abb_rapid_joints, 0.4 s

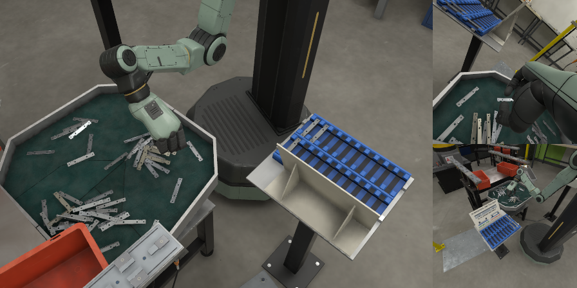R joints -22 16 107 41 -113 -65, 448 284 104, -1 1 -100, -29 96 1, 6, tips 22 38 129, 24 74 130, 8 52 90, -13 48 80. Torso joints 452. Base. Camera 620 923 1010, -26 -52 -81, -89 45 -1
MoveAbsJ [-21.9,16.1,106.6,41.3,-112.9,-65.1], vmax, fine, tool0;
g_MoveTo 5.7;
Set_thumb [22.0,38.5,128.7];
Set_index [23.7,74.2,130.2];
Set_middle [8.4,52.4,89.6];
Set_ring [-13.4,48.3,79.6];
Set_torso [452.3];
Set_base [0.0,0.0,0.0];

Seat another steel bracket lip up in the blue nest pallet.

MoveAbsJ [-15.0,24.8,89.0,40.1,-110.3,-77.0], vmax, fine, tool0;
g_MoveTo 5.5;
Set_thumb [21.9,38.7,128.6];
Set_index [23.5,74.1,130.1];
Set_middle [8.3,52.3,89.3];
Set_ring [-13.4,48.3,79.7];
Set_base [0.1,0.0,0.0];
